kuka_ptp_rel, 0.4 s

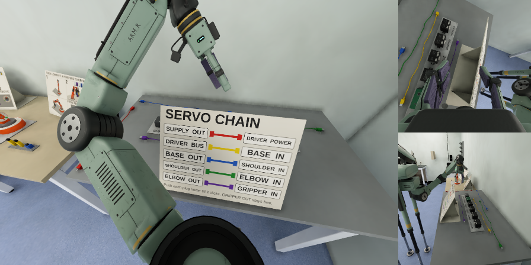R joints -58 102 49 88 -137 -108 17, 629 -9 328, -12 -57 -81, -95 -19 27, 64. Torso joints 618. Base. Camera 237 10 501, 71 9 -70, 12 -99 0

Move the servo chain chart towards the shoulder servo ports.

PTP_REL {A1 1.54, A2 0.37, A3 6.04, A4 -2.80, A5 -10.80, A6 -6.13, A7 3.83}
SET_torso({t1 -0.9})
